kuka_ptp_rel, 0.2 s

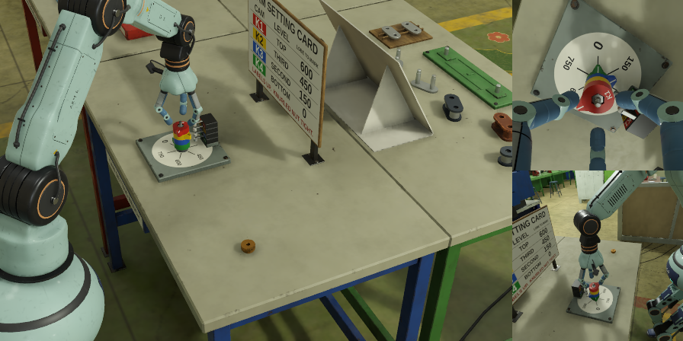R joints -22 29 92 -3 52 40, 485 197 118, 0 0 -100, 96 -28 0, 46, tips 0 -31 146, 27 16 146, -27 16 146. Torso joints 279. Base. Camera -449 -1136 1194, 53 59 -61, 75 -67 0

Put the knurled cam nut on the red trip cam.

PTP_REL {A1 1.83, A2 -3.10, A3 2.21, A4 0.32, A5 0.68, A6 -6.72}
GRIP(47.4)
